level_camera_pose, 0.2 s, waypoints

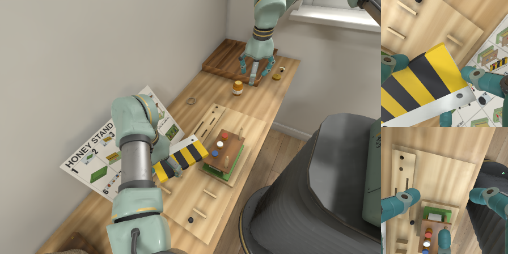R 199 445 561, 0 100 0, 65 0 -76, 69, tips 0 -42 147, 37 22 146, -37 21 147. L -138 492 227, -1 100 0, -86 0 -51, 80, tips 0 31 145, 51 -27 147, -49 -26 147. Base. Camera 728, -8 80 59, 100 10 0
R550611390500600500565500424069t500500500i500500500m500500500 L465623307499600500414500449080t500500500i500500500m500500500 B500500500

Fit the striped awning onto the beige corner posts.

R550611390500600500565500424070m499500500 L475621313500600500401500489066t500494498i481506499m518506499
